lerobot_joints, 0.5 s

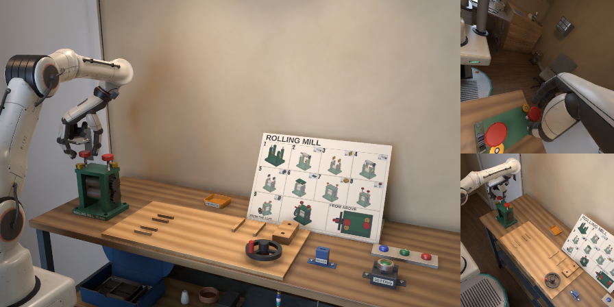R joints -11 28 71 -10 122 -163, 561 210 211, 1 0 -100, -66 75 0, 48, tips 19 30 177, 34 99 178, 9 98 178, -14 57 94, -30 56 85. Torso joints 501. Base. Camera -478 -842 609, 87 42 -28, 43 -90 0
{"j1.pos": -11.4, "j2.pos": 28.3, "j3.pos": 71.4, "j4.pos": -10.2, "j5.pos": 122.3, "j6.pos": -162.5, "grip.pos": 35, "thumb_x.pos": 19.0, "thumb_y.pos": 29.8, "thumb_z.pos": 176.8, "index_x.pos": 33.8, "index_y.pos": 98.9, "index_z.pos": 177.7, "middle_x.pos": 8.5, "middle_y.pos": 98.2, "middle_z.pos": 177.8, "ring_x.pos": -14.3, "ring_y.pos": 56.8, "ring_z.pos": 93.7, "little_x.pos": -30.4, "little_y.pos": 55.5, "little_z.pos": 84.6, "t1.pos": 501.4, "forward.pos": 0.0, "left.pos": 0.0, "turn_left.pos": 0.0}

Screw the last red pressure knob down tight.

{"j1.pos": -11.0, "j2.pos": 29.1, "j3.pos": 70.0, "j4.pos": -11.2, "j5.pos": 123.6, "j6.pos": -163.2, "grip.pos": 31, "thumb_x.pos": 20.8, "thumb_y.pos": 34.1, "thumb_z.pos": 176.9, "index_x.pos": 33.8, "index_y.pos": 98.9, "index_z.pos": 177.7, "middle_x.pos": 8.5, "middle_y.pos": 98.2, "middle_z.pos": 177.8, "ring_x.pos": -14.4, "ring_y.pos": 56.7, "ring_z.pos": 93.8, "little_x.pos": -30.1, "little_y.pos": 55.0, "little_z.pos": 84.2, "t1.pos": 501.5, "forward.pos": 0.2, "left.pos": 0.1, "turn_left.pos": 0.0}
